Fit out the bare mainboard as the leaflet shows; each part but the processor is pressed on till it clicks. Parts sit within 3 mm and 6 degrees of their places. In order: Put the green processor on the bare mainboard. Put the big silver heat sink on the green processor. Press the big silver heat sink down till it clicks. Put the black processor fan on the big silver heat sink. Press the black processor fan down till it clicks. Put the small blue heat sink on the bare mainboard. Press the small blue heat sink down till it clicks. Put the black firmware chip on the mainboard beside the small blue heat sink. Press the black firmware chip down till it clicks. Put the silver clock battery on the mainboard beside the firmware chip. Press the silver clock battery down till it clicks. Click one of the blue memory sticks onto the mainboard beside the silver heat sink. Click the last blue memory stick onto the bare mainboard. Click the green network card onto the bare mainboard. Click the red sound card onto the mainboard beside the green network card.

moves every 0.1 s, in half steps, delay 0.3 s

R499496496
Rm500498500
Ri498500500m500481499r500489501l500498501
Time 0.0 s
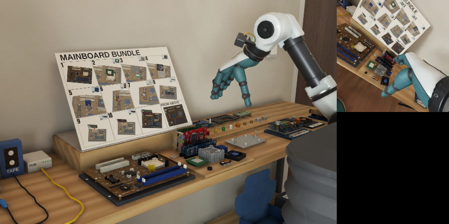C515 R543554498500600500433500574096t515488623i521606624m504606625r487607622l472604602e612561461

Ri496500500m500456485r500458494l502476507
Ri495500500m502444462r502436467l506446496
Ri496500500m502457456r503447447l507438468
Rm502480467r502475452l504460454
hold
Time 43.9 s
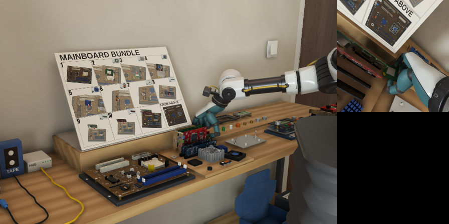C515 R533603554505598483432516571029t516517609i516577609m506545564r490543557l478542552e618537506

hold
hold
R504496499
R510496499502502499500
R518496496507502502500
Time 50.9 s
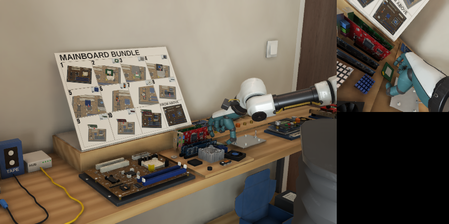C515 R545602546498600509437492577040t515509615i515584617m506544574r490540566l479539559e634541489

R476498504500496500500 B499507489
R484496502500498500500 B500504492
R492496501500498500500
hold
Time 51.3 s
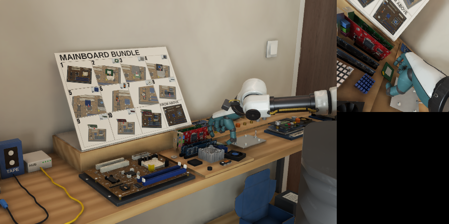C515 R545602546497600510437491577040t515509615i515584617m506544574r490540566l479539559e631547482

hold
hold
hold
Ri500501500
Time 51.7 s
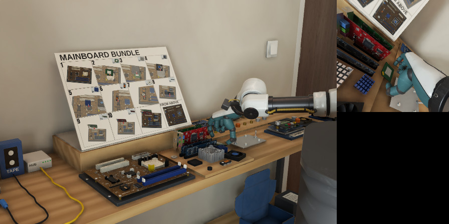C515 R545602547498600509437492577040t515509615i515584617m506544574r490540566l479539559e630548481

Rt501497504i500505504
Rt502490507i500512507
Rt501484508i500517507
Rt500483504i501515503
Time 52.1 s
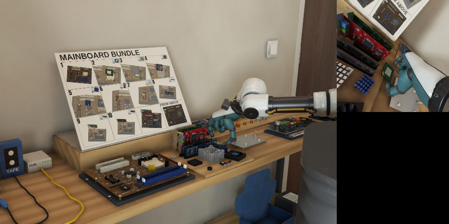C515 R545601546498600509437491577040t515509615i515585617m506544574r490540566l479539559e630548481

Rt502488501
Rt499494499
Rt499498500
Rt498499500
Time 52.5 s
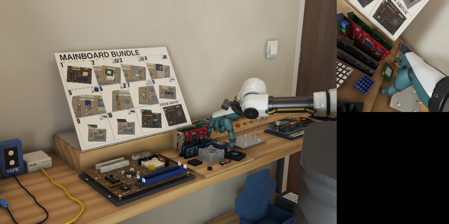C515 R545602546498600509437491577069t516490623i515605624m506544574r490540566l479539559e630548481

Rt499508502i499493502
R499496498498500501500t500517502i500483502
R497494499494500502500t500513501i500484501
R498492501493500505500t500511500i500489500
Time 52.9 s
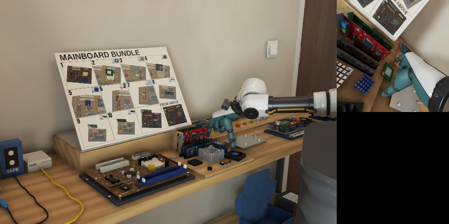C515 R545602546498600509437491577070t515489623i515604624m506544574r490540566l479539559e630548481

R498490501493502505500t500509499i500493499
R498492501493502505500t500504500
R497492499492500503500t500505500
R497492499492500503500t500504500i500497500
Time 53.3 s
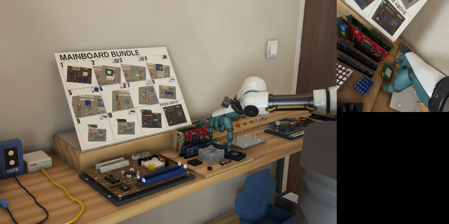C515 R544601547495600505438493578045t515505625i515587626m506544574r490540566l479539559e630546482

R497492499493500505500t500502500i500500501
R497492499493502505500t500502500i500496500
R498492501493502505500t500499500i500501500
R498492501493500505500
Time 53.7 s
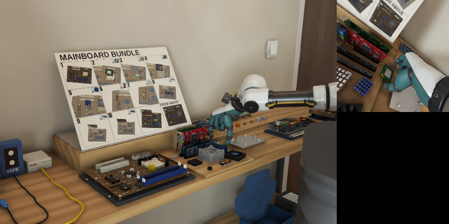C515 R544600547492600500438495578038t515511624i515582625m506544574r490540566l479539559e631544484

R497492499493500505500
R499492498492500503500
R499492498492500503500
Rt500501500
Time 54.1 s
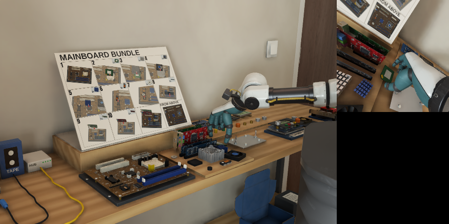C515 R543599547489599495438497579039t515510625i515583625m506544574r490540566l479539559e631542486

hold
hold
R499506498500502500500
R497514497
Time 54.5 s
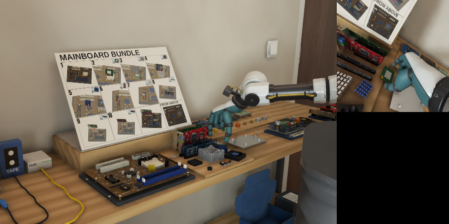C515 R543598547488599492438499579038t515510625i515583625m506544574r490540566l479539559e631540487

R497518497
R499514498501500502500
R501512497
R501508497
R499502498
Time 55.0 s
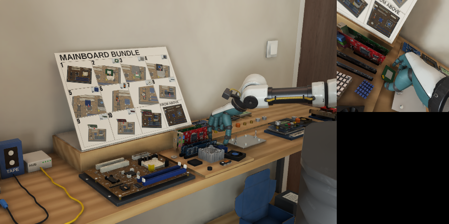C515 R543601547488599491439499579038t515510625i515583625m506544574r490540566l479539559e630543485

R499500498
hold
hold
Rt500504500i500495500
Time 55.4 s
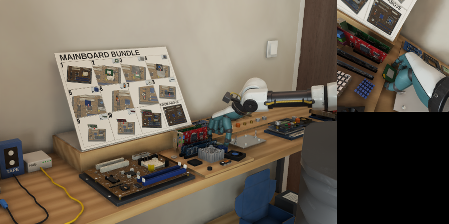C515 R543603547487599492439499579038t515510624i515583625m506544574r490540566l479539559e629545484

hold
Rt500504500i500495500
Rt500504500i500495500
Rt500504500i500495500
Rt500504500i500495500
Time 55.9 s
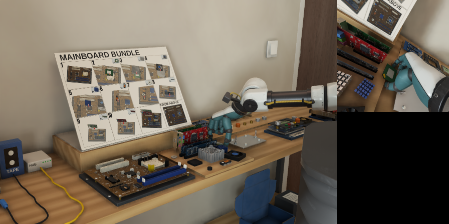C515 R543603547487599491439499579034t515512624i515579625m506544574r490540566l479539559e629545484

Rt500505500i499500500
Rt500504500i500497500
Rt501508499i501492499m500500498r500501498l500500498
Rt501512499i502488498m500500497r500500497
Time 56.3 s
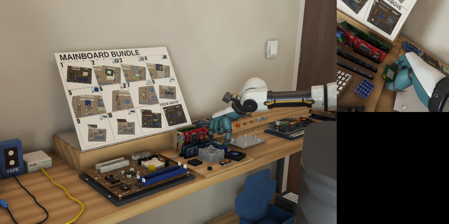C515 R543603547487599491439499579032t515513625i515575626m506544574r490540566l479539559e629545484

Ri501489498m500500497l501500497
Rt500514498i501488498m500500497r500500497
Rt500513498m500500497r500500497l501501497
R499494498m500500497
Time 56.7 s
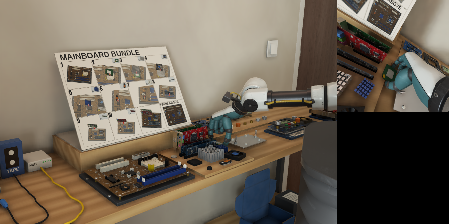C515 R543603547487599491439499579030t515514625i516574625m506544571r490540563l479539557e629545484

R497486499m500500497r500500497l500500498
R497478499m500500497l500500498
R499476496m500500497r500501497l500500498
R501472497
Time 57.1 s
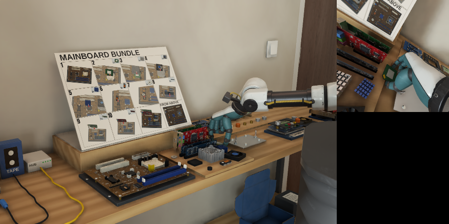C515 R543603547487599492439499579029t515515624i515574625m506544568r491540560l479540554e630544484

R499472498m500500497r499501498l500501498
R499478498
hold
Rm500501499r500502499l500501499
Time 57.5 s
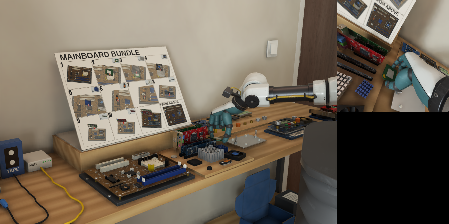C515 R543598547487599492439499579029t515515624i515574625m506544565r491541557l479540552e631540487

hold
hold
R499476498
R496452495
R479430476502500499500
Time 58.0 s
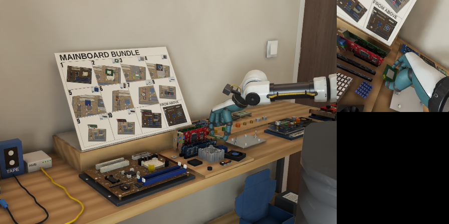C515 R543597547487599492439499579030t515515624i515574625m506545562r490543556l478542551e632539487

R458428453503500497500
R435442430504500494500
R416462413504500494500
R406482404504500494500
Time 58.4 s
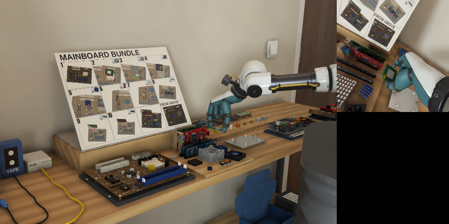C515 R539586543488599493439498579030t515515624i515574625m506545562r490543556l478542551e633533491

R407490406506500494500
R406492404506500492500
R406494402506500492500
R405494400506500492500
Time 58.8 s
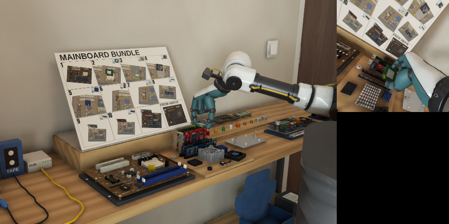C515 R522581525492600497439498579030t515515624i515574625m506545562r490543556l478542551e610558475

R407498400506500492500
R410510403506500494500
R415526410506500494500
R438544435507500495500
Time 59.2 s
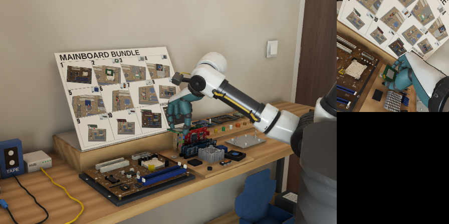C515 R502580506497600500439498579030t515515624i515574625m506545562r490543556l478542551e580568449

R465556462
R490554484502500499500
R501538496
R502520499
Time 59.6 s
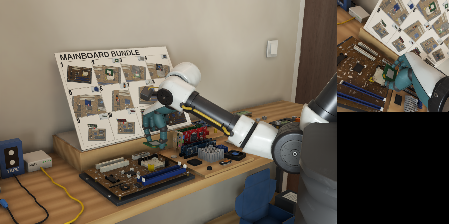C515 R489589493501600504439498579030t515515624i515574625m506545562r490543556l478542551e568567432

hold
hold
hold
hold
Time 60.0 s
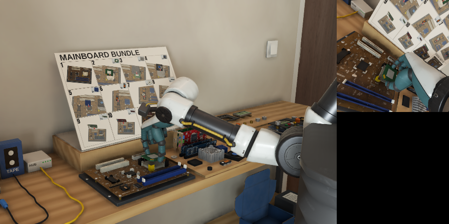C515 R489594492501600504439497579030t515515624i515574625m506545562r490543556l478542551e570568431

hold
R504496499
Rt502512499
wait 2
R501498496499500498500
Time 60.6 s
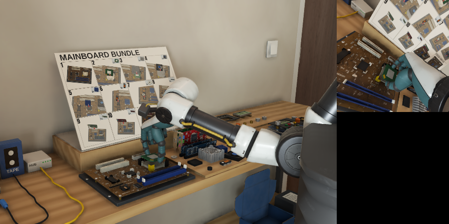C515 R489594492501600504439497579030t515515624i515574625m506545562r490543556l478542551e570568431

R501502496
R499508496
R501514497
R501514497
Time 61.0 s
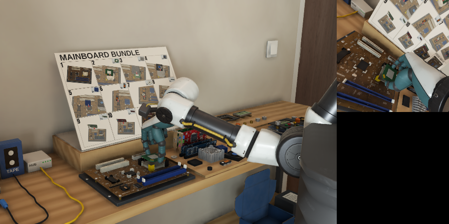C515 R489595492502600504439498579030t516515624i515574625m506545562r490543556l478542551e569568431

R501510497
hold
hold
Rt500512499
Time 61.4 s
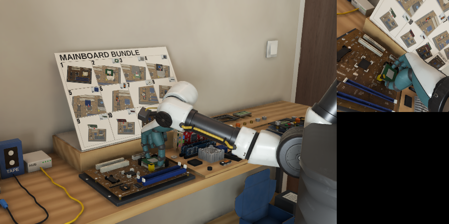C515 R489598492502600503439498579030t516515624i515574625m506545562r490543556l478542551e570568431

hold
hold
R501498497t500506499i501494499
Rt501500500i500500501
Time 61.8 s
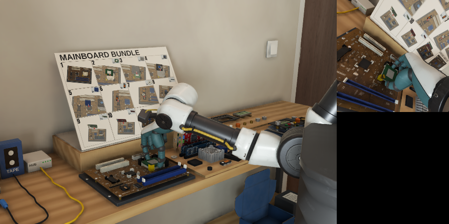C515 R489598492502600504439498579030t516515625i515574625m506545562r490543556l478542551e570568431

Rt500498500i500502500
Rt500496500i500504500
Rt500490500i500512499m500499503r500499502l500499501
Ri500513500m500499507r500497503l501497503
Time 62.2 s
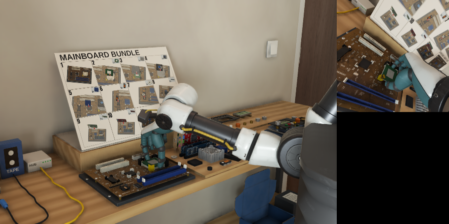C515 R489598492502600504439498579032t516513625i515576626m506545562r490543556l478542551e570568431

Rt500496500i500510500m500498508r500498506l501498505
Ri500510500m500499507r500499504l500499504
Ri500511499m500500505r500500503
Ri499511499r500500502l500501503
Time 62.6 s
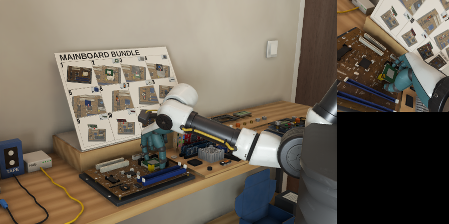C515 R489598491502600503439499579042t516505625i515581626m506543568r490540559l479539553e570568431

Ri499513499m500501502r500500502
R499496503502500499500i499514499r500500502l501500502
Ri499515498m500500501r500500502l500500501
R497496503i499515498r500500502l500499501
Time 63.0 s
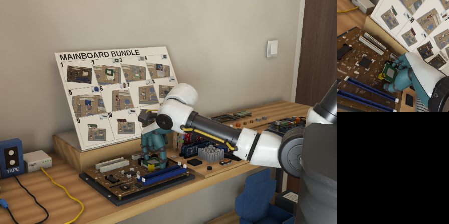C515 R489599491502600503439499579042t516506625i515582626m506543573r490540563l478540557e570568431

Ri499516498r500500502
Ri499517498
R502482506500498500500i499518498l501500501
R510462509500494500500i499519498
R521450518501480502500
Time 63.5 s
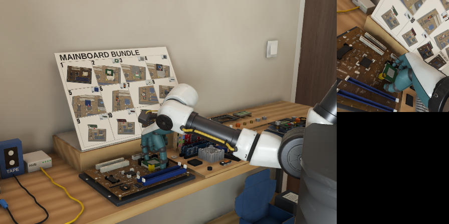C515 R490599491503600504439499579042t516506625i515583625m506543574r490540566l478539559e570568431

R538462523500460500500i500509499
R552474522500444500500i500491501
R557480522498440501500i501488502
R557484522498440501500i500489501
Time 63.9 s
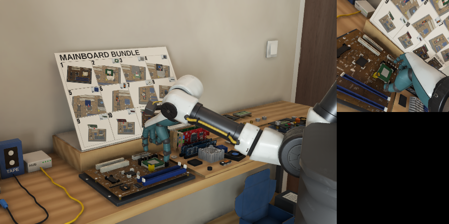C515 R494592495502600504428499570051t516506625i514601624m506543574r490540566l479539560e575569436

R557486522498440501500
R557488522497438499500
R557490522497440499500
R555492523498440501500
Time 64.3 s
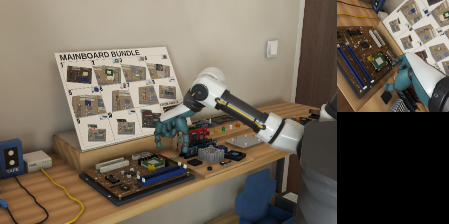C515 R505589499500600504406499534045t515506625i515588625m506543574r490540566l479539560e593569454

R557492524496440501500
R558492526496440501500
R558494526496440499500
R556498525497440499500
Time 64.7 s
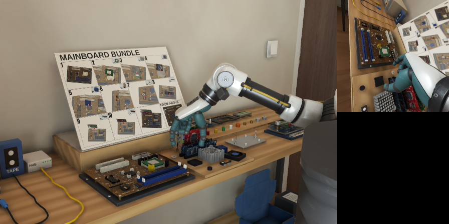C515 R516588504500600503400500492044t516506625i515587625m506543574r490540566l479539560e611558475

R554502525498440501500
R546510522498448501500
R533522514498466501500
R517526505497482499500
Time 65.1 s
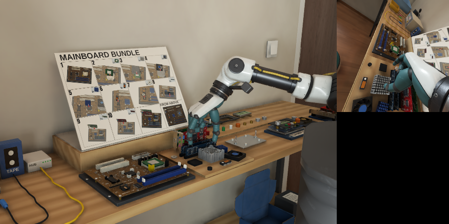C515 R528588509499600501413500451044t516506625i515587625m506543574r490540566l479539560e619544488

R506514500
R501500497500498500500
R499496498
hold
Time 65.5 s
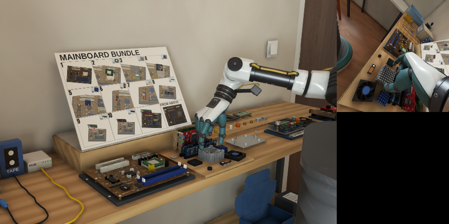C515 R533593512499600499422499437044t516506625i515587625m506543574r490540566l479539560e618543489

R499500498
R502512499
R503522501
R501524502
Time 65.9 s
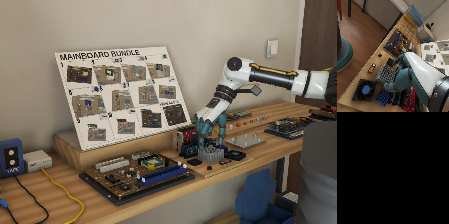C515 R533593512499600500422499437044t516506625i515587625m506543574r490540566l479539560e618543489

R500520500
R499512498
hold
R499496496502500499500
